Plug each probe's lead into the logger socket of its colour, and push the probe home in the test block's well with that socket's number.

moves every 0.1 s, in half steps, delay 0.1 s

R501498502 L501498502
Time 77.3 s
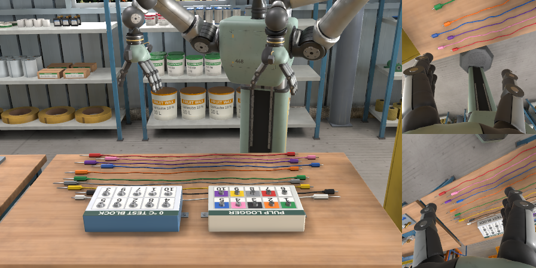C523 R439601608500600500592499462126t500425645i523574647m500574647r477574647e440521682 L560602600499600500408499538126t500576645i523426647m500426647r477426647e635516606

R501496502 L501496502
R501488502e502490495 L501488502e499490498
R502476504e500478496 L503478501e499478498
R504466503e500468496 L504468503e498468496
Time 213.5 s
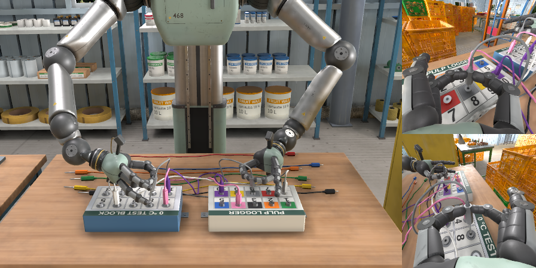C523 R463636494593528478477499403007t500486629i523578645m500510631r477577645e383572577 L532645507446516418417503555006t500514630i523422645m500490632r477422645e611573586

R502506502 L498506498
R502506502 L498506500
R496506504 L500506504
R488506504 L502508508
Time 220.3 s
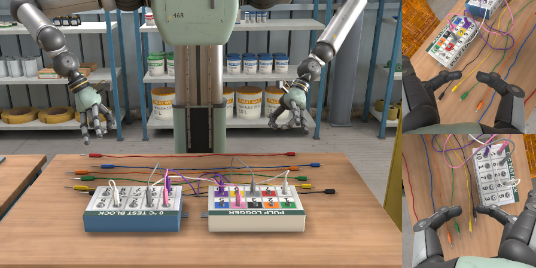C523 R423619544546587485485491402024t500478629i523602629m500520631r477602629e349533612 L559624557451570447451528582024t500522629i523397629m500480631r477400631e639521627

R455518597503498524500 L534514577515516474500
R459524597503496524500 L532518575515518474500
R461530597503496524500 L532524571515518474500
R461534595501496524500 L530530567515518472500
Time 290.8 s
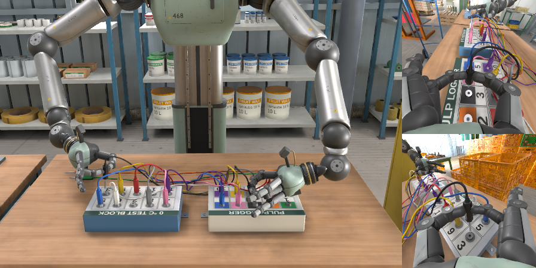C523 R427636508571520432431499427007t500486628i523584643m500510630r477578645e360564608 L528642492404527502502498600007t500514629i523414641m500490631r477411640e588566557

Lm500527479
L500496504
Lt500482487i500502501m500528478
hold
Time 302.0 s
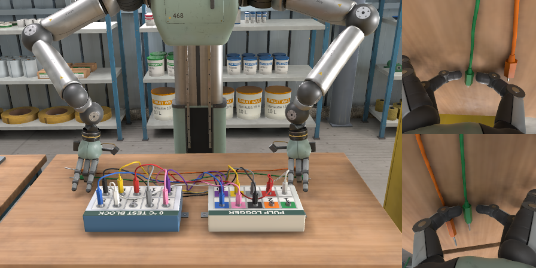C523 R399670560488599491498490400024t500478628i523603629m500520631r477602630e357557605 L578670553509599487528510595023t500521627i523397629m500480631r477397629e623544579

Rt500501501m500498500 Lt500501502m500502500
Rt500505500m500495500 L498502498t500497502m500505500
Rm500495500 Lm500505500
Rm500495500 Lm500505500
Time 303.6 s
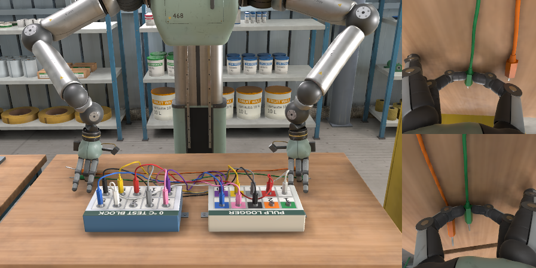C523 R399670560488599491498490400010t500483629i523598633m500511630r477600631e357557605 L578670552508599487528510595007t500514626i523409638m500489630r477410639e623544579

R502476500498502498500e494484498 L500480500500500502500i500504502m500531474r500507504
R504452496498502494500e486470502 L500456498500498508500t500481487i500504502m500532473r500507504
R518430487496504486500e482460509 L496436490503494518500t500482487i500505503m500530474r500506503
R533418477493506476500t500504498m500494497r500499501 L489426482505492528500t500484490i500507504m500527479r500506503
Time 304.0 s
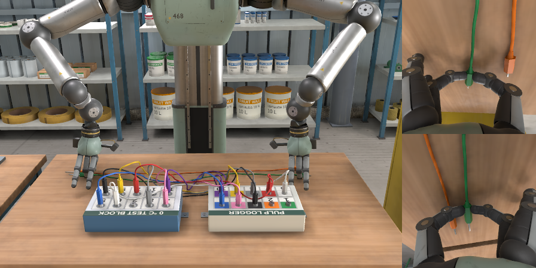C523 R399665560489599490497490401008t500484629i523598633m500510630r477600631e356554605 L578666551506599487528511595007t500515627i523414641m500490630r477418643e626541581

R547418467493506470500 L483428471505492534500t500488493i500507504m500522484r500506503
R555424460493508468500t500505498i500499501m500492496r500498501 L479434459505492534500t500491495m500518488
R559430454493508466500 L476440451505494534500i500502501m500517488r500502500
R561434452491508466500t500507497m500490495r500499501 L474442447505492534500m500516490r500499499
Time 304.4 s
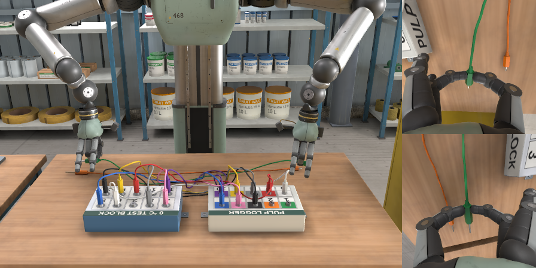C523 R409648553509598485489486402008t500484629i523598633m500510630r477599633e352546608 L574651546484598490520513597007t500515628i523420645m500490630r477425647e631533590

R563436452491508466500m500489494r500496503 L476446447505492534500i500499499
R563438454491508464500 L476448447505492534500r500498499
R563442454491508464500t500508496m500488493r500498502 L474452447505492534500
R563446452491508464500t500509495m500487492r500498501 L474454443503492534500i500501500r500498499
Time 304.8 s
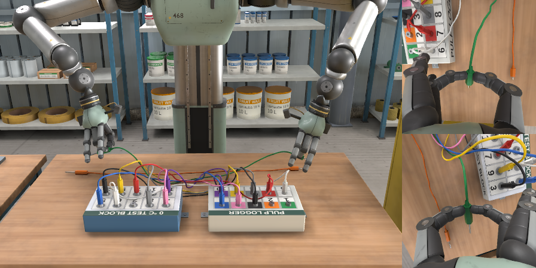C523 R423635542532592477479483404008t500484629i523597634m500510631r477595636e351543608 L569639534461592492511513599007t500515628i523421645m500490631r477424646e632531591

R562450450491508464500 L474458441503492534500
R561456452491508464500m500485491r500499501 L474464441505492534500e487504468
R561462452491508464500t500510494i500499501m500485490r500498501e507516484 L474468439505492534500e481506465
R561466452491508466500 L474470437503492534500
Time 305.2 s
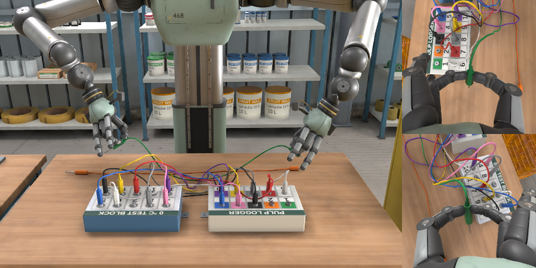C523 R437624531553579469469484406007t500484629i523597634m500510630r477593636e352544607 L563629521439579492502511599007t500515628i523422645m500490631r477423645e630531587

R559466452491508466500t500511493m500483489r500499500 L474476437503492534500
R559472454493508464500r500499501 L474482439505492534500t500489493i500501500m500517488
R559474452491510464500t500512493i500499501m500482488 L474484437505492534500t500491494m500515490
R559480452491510466500 L474490437503492534500t500489493m500517488
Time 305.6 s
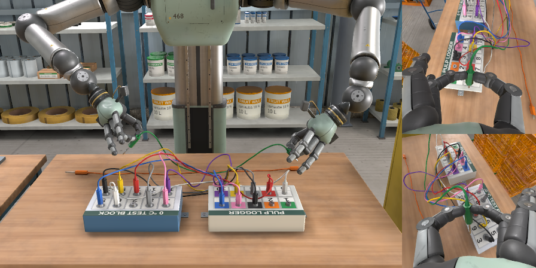C523 R451617520569562462461488409007t500485629i523596635m500510630r477592638e355550603 L557624507422562491495507600007t500515628i523422645m500490630r477423645e626535579

R555494456491508466500t500513492m500481487r500498501 L476508441503492534500t500491494m500515490
R547512461491508466500m500480486 L480528449503492534500t500489493m500517488
R529544473491508468500 L489550466505490532500t500487491m500520485
R512572488493508472500t500514491i500499501m500479485r500499501 L497564484505492530500t500485490m500523482
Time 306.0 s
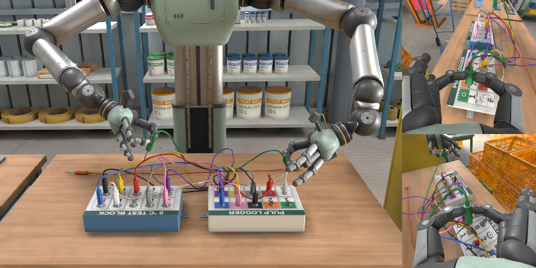C523 R463615509579540454453493412007t500485629i523595635m500510630r477589639e361561599 L551625493409540489488502599007t500515628i523423645m500490630r477423645e617547571

R502578500495506482500 L502566496503494520500t500483488m500526479
R500564502t500515491m500477484r500498501e528534495 L500558500t500486491i500502501m500522484r500502501
R498546502 L500544502498498500500t500489493i500503502m500518488r500503502
R498530502t500516490i500499501m500476482 L498528502t500491494i500502501m500515490r500502501
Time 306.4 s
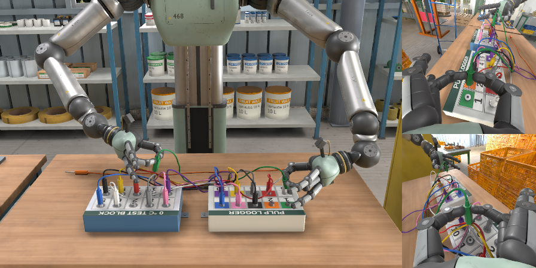C523 R464630507582528450449497414007t500485629i523595636m500510630r477588640e368572600 L551638491405527486485497599007t500515628i523423645m500490630r477423645e604563567

R500516504t500516489r500499501 L500512502i500499500r500499500
Rt500518488i500498501m500474480r500498501
L500498502
Rm500473479r500498501
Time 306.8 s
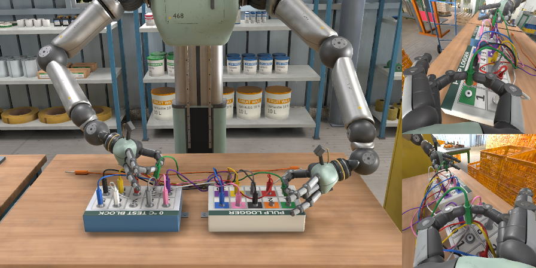C523 R464634507582528450449496414007t500485629i523593637m500510631r477586641e369574600 L551643491405527486484498599007t500515628i523423646m500490631r477423646e601566566

hold
Rt500519487m500471477r500499501
R498498500
Rt500520486i500504497m500470475r500498501
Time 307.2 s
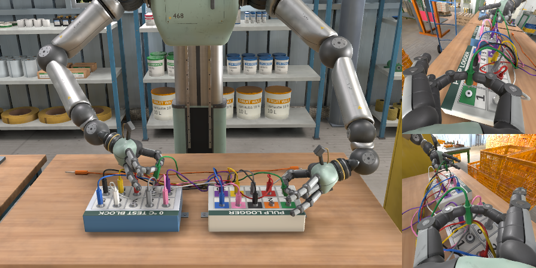C523 R464634508582528450449496414007t500485629i523588641m500510631r477584642e369574600 L551643491405527485484498599008t500515628i523423646m500490631r477423646e601566566

hold
Rt500521485i500503498m500469473
hold
Rt500522484m500468472r500498501
R498502504 L502500504
R494508508t500522483m500467470 L508504506
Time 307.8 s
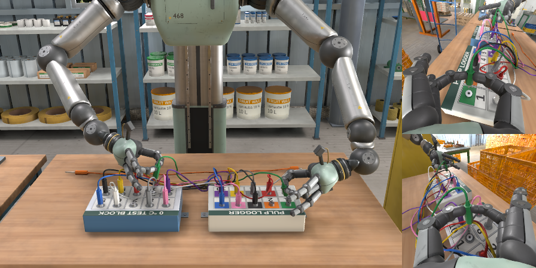C523 R464634507582528450449496414006t500486629i523588641m500510632r477582643e369574600 L551643491405527485484498599008t500515628i523423646m500490631r477423646e601566566

R494510510 L508508506
R496510508t500523482i500502499m500466468r500498501 L504508506
R498510504 L500508504
R498510502t500524481i500501499m500465466r500498501 L498506504
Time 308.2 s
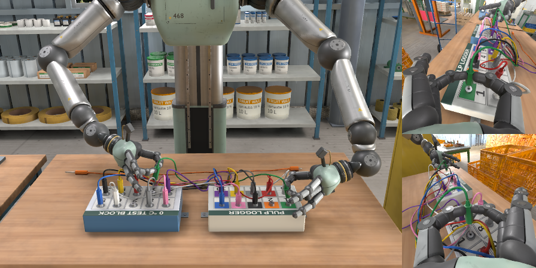C523 R463636509582528450449496414006t500486629i523589640m500510632r477580644e369574600 L553645491405527485484498599007t500515628i523423646m500490631r477423646e599567566

R498510502 L496506502
R500510502i500499501r500498500 L496508502
R498510504i500496502 L498508502
R490510506 L502506504
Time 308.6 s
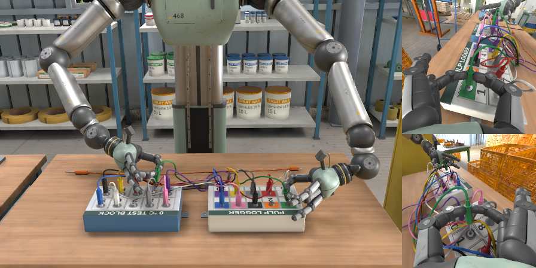C523 R464638508582529450449496414006t500486629i523589640m500510632r477578645e370575600 L553647492405527485484498599008t500515628i523423646m500490631r477423646e597569565

R486508506502500504500 L508504504502500496500
R484508507507502516500i500497502 L512504506504500492500t500488492i500499499m500518488r500499499
R482510507509502524500i500496502 L514504506506500488500t500486490m500522485
R482512509511502528500 L516504507508500486500t500484488m500525481
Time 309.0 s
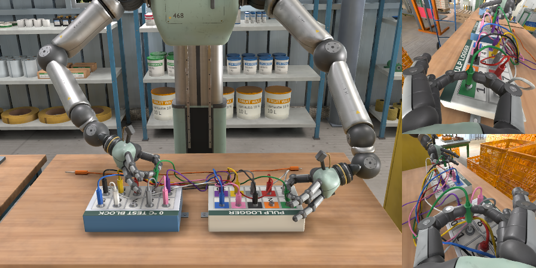C523 R462639509579535450449494414006t500486630i523584643m500510632r477577645e369574600 L554648492406530486484497599008t500515628i523423645m500490631r477423645e596569565

R482512511511502530500 L514502508508500488500t500482486m500528476
R480512513511502530500 L516500507506500488500t500480485m500531472
R484512511509502524500t500525479i500498501m500464466 L516500507506500488500t500480484m500533468
R490504504 L516500507504500492500
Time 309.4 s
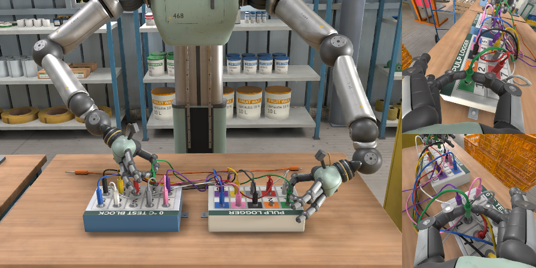C523 R459641511570553452449491415007t500485631i523581644m500511632r477577645e366569599 L555648492408538488485494599008t500514628i523422645m500489633r477422645e600565565

hold
hold
hold
hold
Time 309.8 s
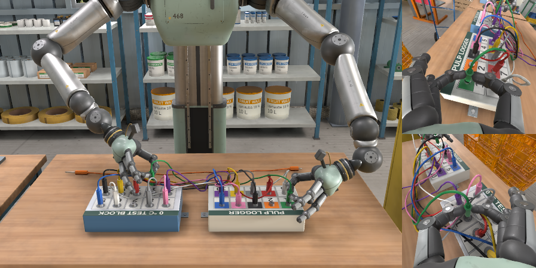C523 R459641511569555453449490415007t500485631i523579645m500511632r477577645e366569598 L555648492409540489485493599008t500514628i523422645m500488633r477422645e601563565

hold
hold
R492508504 L510504508
R490520504 L510508510
R492528504 L510512510
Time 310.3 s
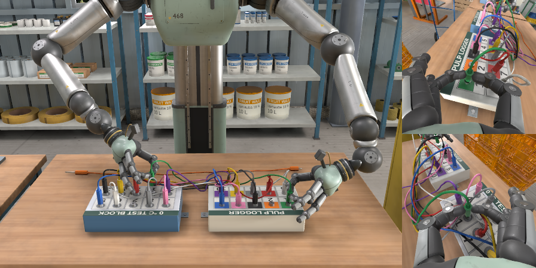C523 R459642511569555453449490415007t500485631i523579645m500511632r477577645e366569598 L555648492409539488485494599008t500514628i523422645m500488633r477422645e601563565

R494532504e508506492 L512516510t500481485m500534466
R492538504 L514522510
R492536502 L514526508
R490534504 L512526508
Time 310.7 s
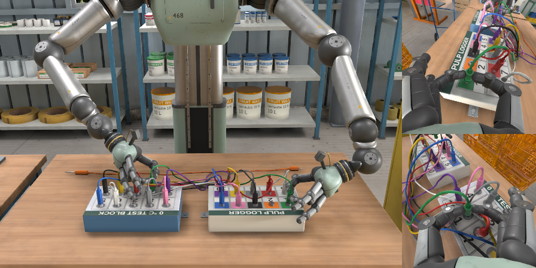C523 R459646511568555452449489415008t500485631i523579645m500511632r477578644e368570597 L555650493409539488485494599008t500514628i523422645m500488633r477422645e599565564

R490530504 L514522508
R490528504 L514518508
hold
hold
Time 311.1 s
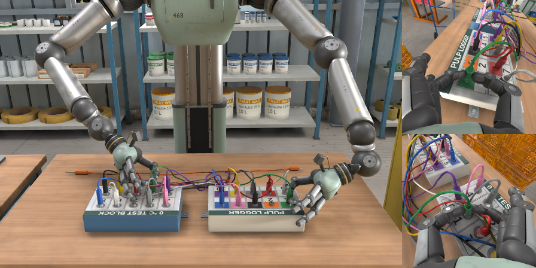C523 R459647511568554451448489415008t500485631i523579645m500511632r477578644e368571597 L555651493409539489485494599008t500514627i523422645m500488633r477422645e596567563

hold
L508504506t500490493m500521485
L502498502t500501500m500501500
L500498502m500499500
Lt500501500
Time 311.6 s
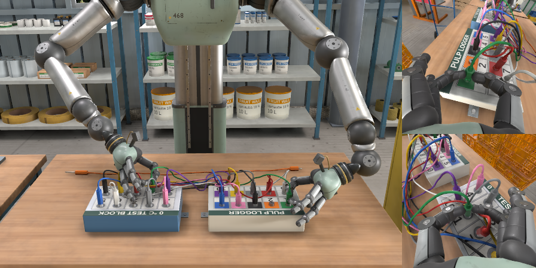C523 R459647511568555451448489415008t500485631i523579645m500511632r477578644e368571597 L555651493409540488484494599009t500514628i523422645m500488633r477422645e597566563

R490528504504498502500 Lt500501500
L496496500t500502500m500499499
L496488498496500498500t500505500i500498499m500495499r500498499
L496478496492500498500t500505501i500488494m500493498r500488494
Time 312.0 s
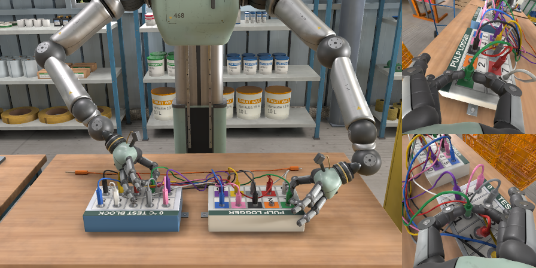C523 R459647511568555451448489415008t500485631i523579645m500511632r477578644e368571597 L555651493409541488484493599012t500515627i523422645m500486634r477422645e598566564

L496472496490500498500t500503501i500483491m500496498r500486492
L494474498490500498500t500501501i500486492m500499498r500486492
L494482498i500488491m500501499r500487491
L496492498498500500500m500501500r500490492
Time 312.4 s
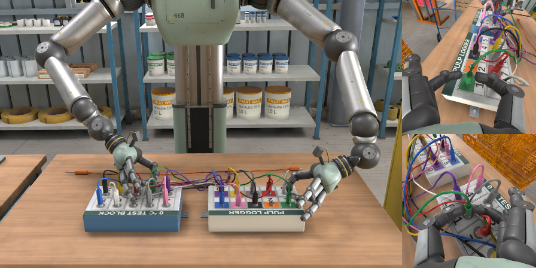C523 R459647511568555451448489415008t500485631i523579645m500511632r477578644e368571597 L555646492410541486484500599021t500519628i523407637m500481631r477408638e605561566

L498498498i500494494m500501500r500494495
Li500496497r500496496
hold
Lr500497497
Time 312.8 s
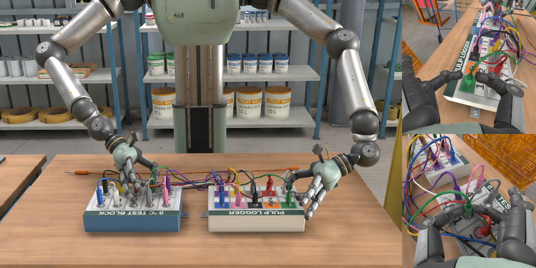C523 R459647511568555451448489415008t500485631i523579645m500511632r477578644e368571597 L555645492410541485484501599020t500519628i523398629m500482631r477400632e605561567

L496500498r500498498
L494500498
hold
hold
L498500500
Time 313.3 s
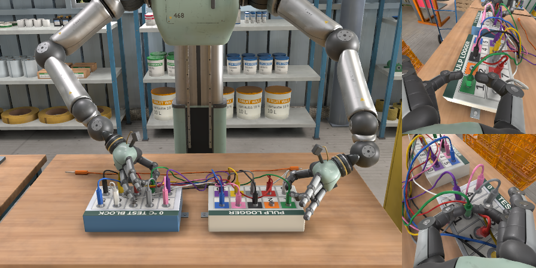C523 R459647511568555451448489415008t500485631i523579645m500511632r477578644e368571597 L554645492410541485484501599020t500519628i523398629m500482631r477401633e605561566

Lr500497498
Lt500497501m500504500r500496496
L498500498t500495501m500505500
Lm500505500
Lt500496500m500505500
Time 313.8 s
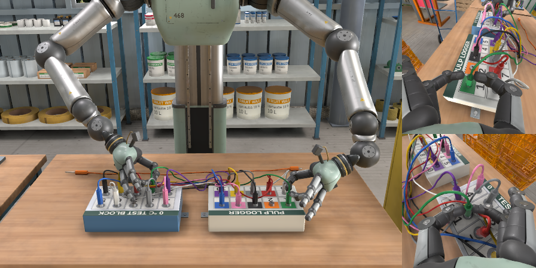C523 R459647511568555451448489415008t500485631i523579645m500511632r477578644e368571597 L554646492410541485484501599013t500517629i523398629m500485631r477398630e605561566

Lt500496500m500505500
Lm500505500
Lt500501499m500505499
Lm500505500
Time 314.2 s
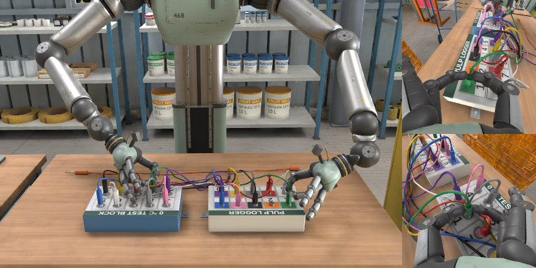C523 R459647511568555451448489415008t500485631i523579645m500511632r477578644e368571597 L554646492410541485484501599004t500513630i523398629m500491631r477398629e605561566

Lt500494496i500501501m500508495r500502502
Lt500487492i500504503m500517487r500504503
Lt500481488i500507506m500524479r500506505
Lt500483489i500506505m500522482r500506505
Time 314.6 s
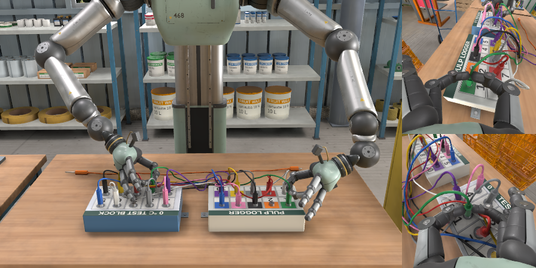C523 R459647511568555451448489415008t500485631i523579645m500511632r477578644e368571597 L554646492410541485484501599001t500513629i523399631m500494630r477399630e605561566

Lt500487492i500506505m500518487r500506505
Lt500486492i500506505m500520486r500507505
Lt500484490i500506505m500523482r500507504
Lt500482487m500526478r500507504
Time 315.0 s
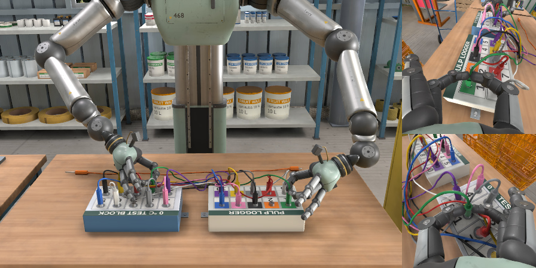C523 R459647511568555451448489415008t500485631i523579645m500511632r477578644e368571597 L554646492410540485484501599000t500511629i523407638m500494630r477408637e605561566

L500506500t500480485m500529474r500507504
L500510500t500478483m500531470r500506503
L500518500t500478482m500532469r500506503
L502524500t500478482r500505503
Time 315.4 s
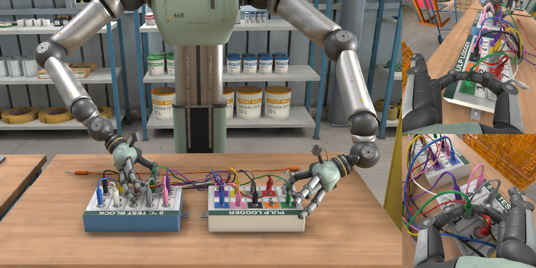C523 R459647511568554451448489415008t500485631i523579645m500511632r477578644e368571597 L554646492410540485484501599000t500510629i523412641m500494630r477416641e604562566

L504528502i500499499
L506534502r500504502
L506538502
L508542502
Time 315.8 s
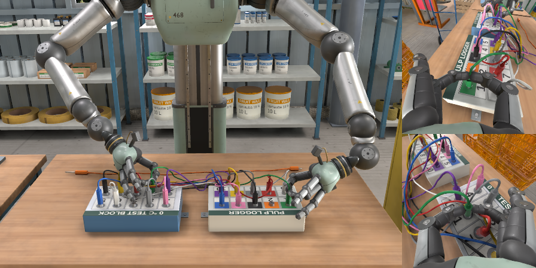C523 R459647511568554451448489415008t500485631i523579645m500511632r477578644e369571597 L554646492409539485485502599000t500510628i523415642m500494630r477421644e602563565

hold
L510544502
hold
hold
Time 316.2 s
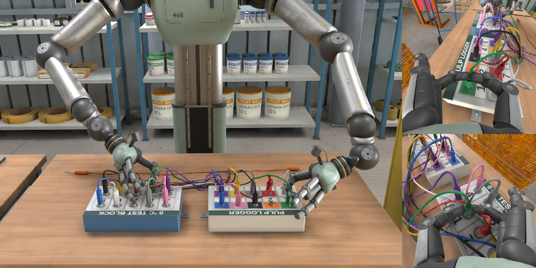C523 R459647511568554451448489415008t500485631i523579645m500511632r477578644e369572597 L554646492409539485485502599000t500511628i523416643m500494629r477422645e601564565

R502504492502500500500 L502506492502500500500
hold
R500504494500500500500
L500508496498500500500
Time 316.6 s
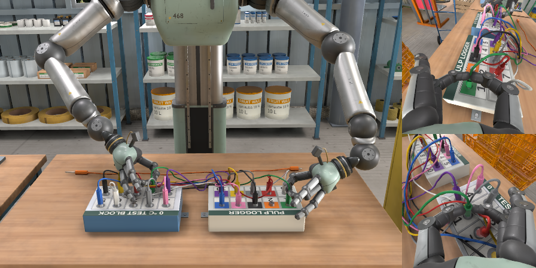C523 R459647511568554451448490415008t500485631i523579645m500511632r477578644e368572597 L554646491409539486485501599000t500511628i523416643m500495629r477422645e602563565

hold
R502502494t500525480i500501499m500465467r500501500 Lt500479485i500497498m500530473r500499500
R504492494t500516488i500509495m500476481r500510496 L502506494t500488492i500494496m500518486r500491496
R506486492t500501496i500514492m500497495r500515492 L502504494t500503500i500487491m500497498r500485492
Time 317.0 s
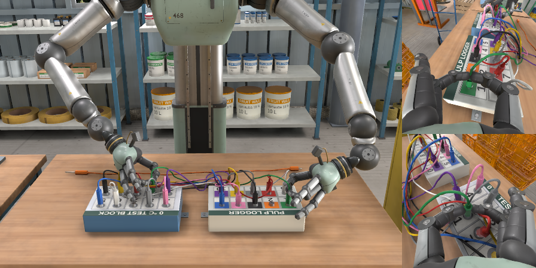C523 R459647511568554451448489415008t500485631i523580645m500511632r477579644e368571597 L554646491409539486485501599000t500511628i523416643m500495629r477421644e602563565

R506480492t500493499i500514492m500509498r500518489 Lt500510502i500481486m500485501r500482489
R508478492t500493500i500513491m500511499r500515489 L500502498t500510502i500485488m500483502r500486490
R504484494t500493499i500510492m500511500r500515488 Lt500509502i500492493r500490492
Rt500495499i500505495m500505501 Lt500507501m500495501
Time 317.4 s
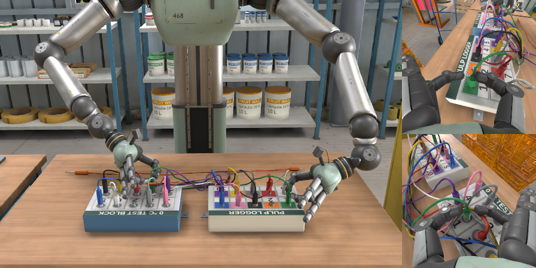C523 R460645509568554451448489415021t500479630i523597634m500518630r477599632e368571597 L554646490409539486485501599020t500520629i523401633m500482630r477402633e602563565

Rt500499499i500504496m500501500r500505496 Li500496496
R500498504t500501500m500499500r500501499 Lt500504501r500496496
Ri500505496r500499501 Lt500501501i500497498r500497497
Rm500499500 Lt500498500r500497497
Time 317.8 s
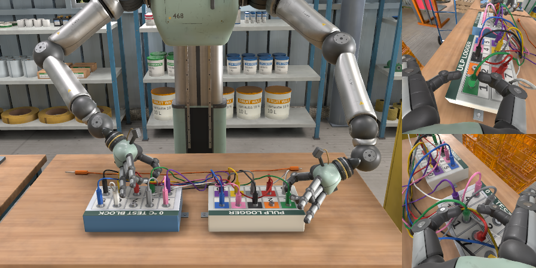C523 R460644509568554451448489415026t500477629i523598633m500521631r477604628e368570597 L554647490409539486485501599028t500525629i523401632m500479631r477400631e602563565

Ri500503497m500499500r500499501 Lt500497500i500496497
Ri500503497 Li500498498
R500500502i500503497 L500498506
R502502502i500503498 Li500499499
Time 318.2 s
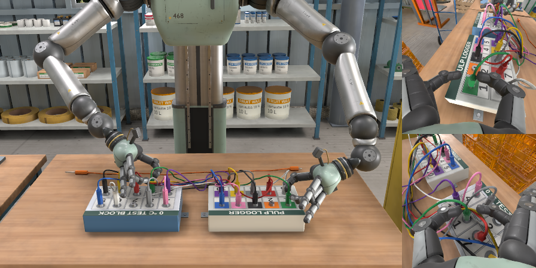C523 R460644509568554451448489415024t500478629i523599632m500520630r477603629e368570597 L554646490409539486485501599025t500523629i523399630m500479631r477400631e602563565

hold
Ri500503497 Li500497497
Ri500502498
R498498504 L500496504
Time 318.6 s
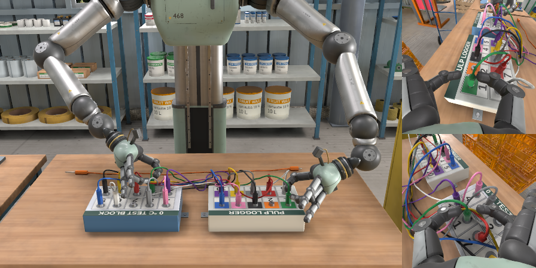C523 R460644509568554451448489415024t500478629i523602630m500520630r477603629e368571597 L554646491409539486485501599025t500522629i523399631m500479631r477400631e603563566

R492482508 L510482506
R482462515 L522462509
R467440525500498504500 L535440519500500494500
R455426537502496510500 L545424531500500486500
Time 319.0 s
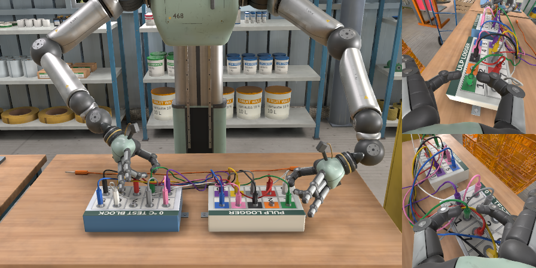C523 R457639511568555451448489415024t500478629i523603629m500520630r477603629e365568599 L557641492409539486485501599025t500522629i523400631m500479631r477400631e607560567

R447424546505494516500 L547424547501500476500
R442430550507492524500 L544432559501502468500
R436442554509490528500 L536446567501504464500
R432452558509490530500 L528456573501504464500e546428559
